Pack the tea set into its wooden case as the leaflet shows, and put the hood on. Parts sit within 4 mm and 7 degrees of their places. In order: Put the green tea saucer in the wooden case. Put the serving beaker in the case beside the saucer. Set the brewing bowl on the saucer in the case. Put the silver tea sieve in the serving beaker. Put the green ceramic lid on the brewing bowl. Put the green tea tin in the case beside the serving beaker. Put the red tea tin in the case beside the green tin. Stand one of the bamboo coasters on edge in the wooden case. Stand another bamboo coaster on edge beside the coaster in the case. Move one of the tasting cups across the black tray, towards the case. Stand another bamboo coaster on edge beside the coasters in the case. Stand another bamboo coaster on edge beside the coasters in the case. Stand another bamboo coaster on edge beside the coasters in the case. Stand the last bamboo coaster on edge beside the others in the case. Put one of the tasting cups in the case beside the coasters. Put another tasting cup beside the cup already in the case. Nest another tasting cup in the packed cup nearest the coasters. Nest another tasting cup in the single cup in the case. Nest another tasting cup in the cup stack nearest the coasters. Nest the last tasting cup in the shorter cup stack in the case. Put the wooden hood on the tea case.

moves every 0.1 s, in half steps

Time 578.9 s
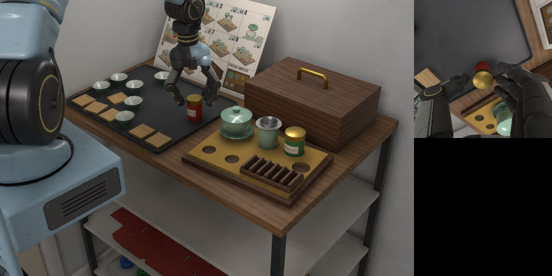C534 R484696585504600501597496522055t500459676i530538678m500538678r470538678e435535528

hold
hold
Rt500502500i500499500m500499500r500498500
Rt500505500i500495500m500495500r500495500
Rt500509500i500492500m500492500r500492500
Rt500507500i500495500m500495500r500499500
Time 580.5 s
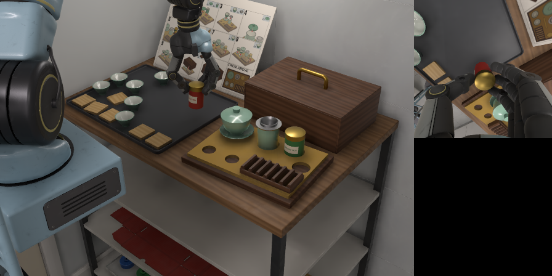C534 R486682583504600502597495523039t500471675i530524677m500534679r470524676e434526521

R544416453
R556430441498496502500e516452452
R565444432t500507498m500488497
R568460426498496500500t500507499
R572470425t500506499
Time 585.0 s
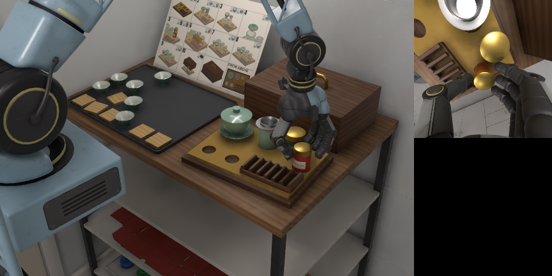C534 R553693514506600504594493534052t500464676i530533678m500539678r470533678e490526493

Rm500499500r500503500
R498500500m500498500r500502500
R498496500i500501500m500497500
R498480500
R500466500
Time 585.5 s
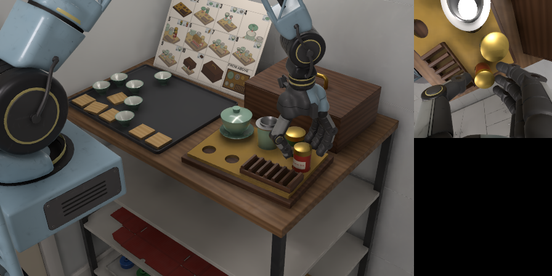C534 R553690514506600504594493534051t500462676i530536678m500537678r470536678e489524492

R500464500
R500472498
R500484500
hold
hold
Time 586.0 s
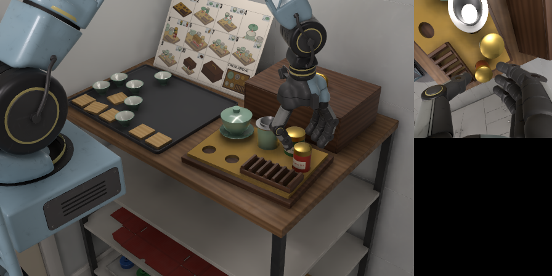C534 R553685514507600504594493534051t500462676i530536678m500536678r470536678e486521491

R500500500
Rt500499500r500501500
Rt500492503i500512502m500508502r500512502
Rt500474505i500537502m500525504r500537503
Rt500457503i500561495m500542502r500561495
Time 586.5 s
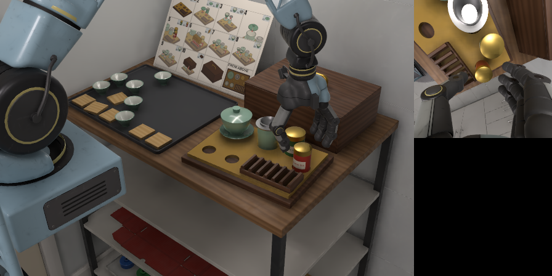C534 R553685514506600504594493534081t500448680i530559682m500552682r470559682e486521491

Rt500454498i500569481m500543498r500570481
Rt500469496i500545483m500531496r500544483
Ri500522487m500515496r500521488
Rt500491496i500514489r500513490
Rt500495498
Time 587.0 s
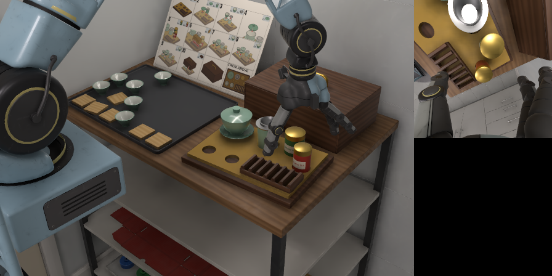C534 R553685514506600504594493534152t500409677i530621660m500590678r470620661e486521491

R498498500t500498499i500507494m500499500r500507494
R494486503500498500500t500504499m500495500
R485472508500496500500t500508500m500492500
R470468514500494500500t500510500m500490500
R457474519500494502500t500510500m500490500
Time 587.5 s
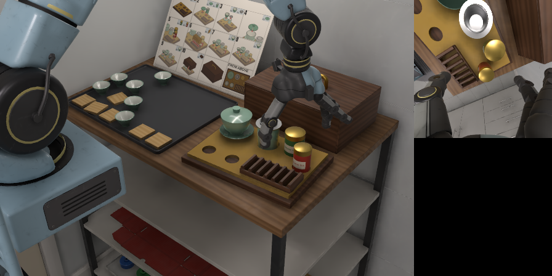C534 R548680516506600504593493537139t500417677i530625657m500580678r470622660e482517490

R446482525500494502500t500509500m500490500
R440486530500494502500t500507499m500490499
R433492532498492502500t500506499m500489499
R431496531498490502500t500506499m500489500
R433500532500490502500t500507499m500489500
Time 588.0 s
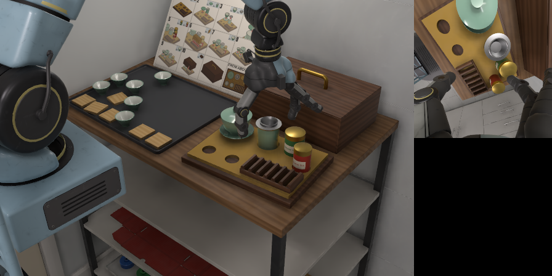C534 R532678523505600504590494543112t500428676i530625657m500563678r470622660e471512492

R433500532500492502500t500508500m500489501
R431500531498492502500t500508500m500489500
R431500533498490502500t500509500m500489500
R431500533500490502500t500509500m500488495e458494515
R435500532500490502500t500509500m500488490
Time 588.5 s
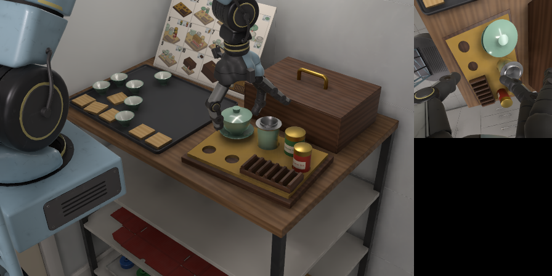C534 R515678531504600503587495550086t500438676i530625657m500547677r470622660e461510495

R433500532500490502500t500509500m500495495
R433500532500490502500t500509500m500497494
R433500532498490502500t500509499
R431500531498490502500t500510493
R431502533500490502500t500510491m500500499
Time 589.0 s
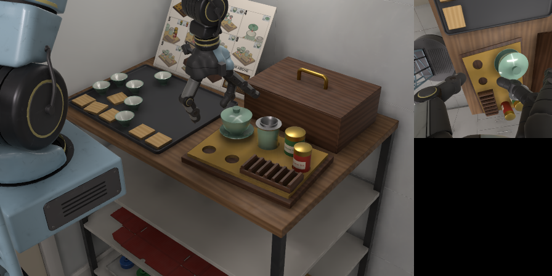C534 R496678540502600502581497558063t500453673i530625657m500539668r470622660e451509499

R433504532500490502500t500505501i500498502m500493498r500501499
R436508530500492502500t500500499i500500501m500501500r500503497
R433512532498492502500t500502496m500501500r500503497
R435518532498490502500t500505497i500498502m500496499r500502498
R438522530500490502500t500501497i500499500m500501500r500505496
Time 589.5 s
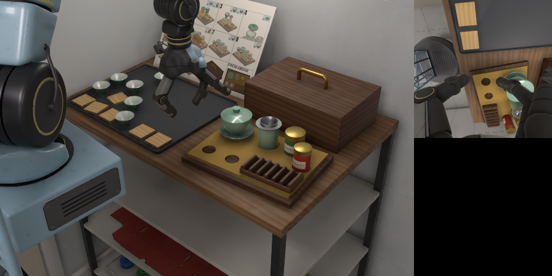C534 R478681547501600501576498565054t500459668i530623658m500536667r470621661e442510503

R440530528500490502500t500500497i500501499
R442534527500492500500i500503497m500504501r500504497
R446542527500492500500
R451548522500492502500
R466554516500492502500
